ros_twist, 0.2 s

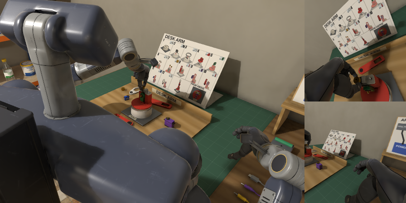R 382 -331 150, 29 53 -80, 94 -3 33, 68, tips 15 5 124, 24 89 125, 6 88 125, -10 40 66, -22 39 59. L 588 112 145, -1 2 -100, -100 -4 1, 5, tips 15 -34 124, 15 -63 125, 7 -43 70, -10 -40 62, -21 -40 55. Base. Camera -221 -310 657, 76 35 -55, 43 -90 3

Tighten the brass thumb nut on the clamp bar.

right_twist: {linear: {x: -0.001, y: 0.007, z: 0.003}, angular: {x: 0.00, y: 0.00, z: 0.00}}
right_gripper: {position: 0.068}
right_thumb: {thumb_x: 0.000, thumb_y: 0.000, thumb_z: 0.000}
right_index: {index_x: 0.000, index_y: 0.000, index_z: 0.000}
right_middle: {middle_x: 0.000, middle_y: 0.000, middle_z: 0.000}
right_ring: {ring_x: 0.000, ring_y: 0.000, ring_z: 0.000}
right_little: {little_x: 0.000, little_y: 0.000, little_z: 0.000}
left_twist: {linear: {x: -0.003, y: 0.004, z: -0.004}, angular: {x: -0.01, y: 0.05, z: -1.99}}
left_gripper: {position: 0.000}
left_thumb: {thumb_x: -0.002, thumb_y: 0.016, thumb_z: 0.008}
left_index: {index_x: -0.001, index_y: -0.014, index_z: 0.007}
left_middle: {middle_x: 0.001, middle_y: 0.000, middle_z: -0.017}
left_ring: {ring_x: 0.001, ring_y: -0.005, ring_z: -0.013}
left_little: {little_x: -0.003, little_y: -0.005, little_z: -0.007}
cmd_vel: {linear: {x: 0.000, y: 0.000}, angular: {z: 0.00}}
